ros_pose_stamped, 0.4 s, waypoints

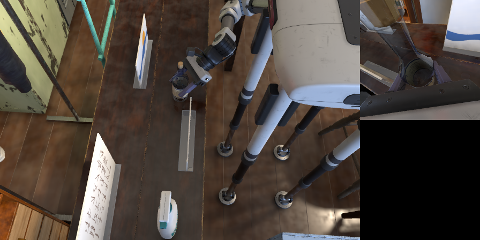R 41 441 74, -42 69 -59, 86 52 -1, 60. Camera -595 391 1048, 46 3 -89, 7 -100 0
pose: {position: {x: 0.0409, y: 0.4409, z: 0.0744}, orientation: {x: -0.439, y: -0.775, z: -0.219, w: 0.399}}
gripper: {position: 0.0598}

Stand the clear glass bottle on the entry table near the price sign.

pose: {position: {x: 0.0410, y: 0.4409, z: 0.0744}, orientation: {x: -0.439, y: -0.774, z: -0.220, w: 0.399}}
gripper: {position: 0.0798}
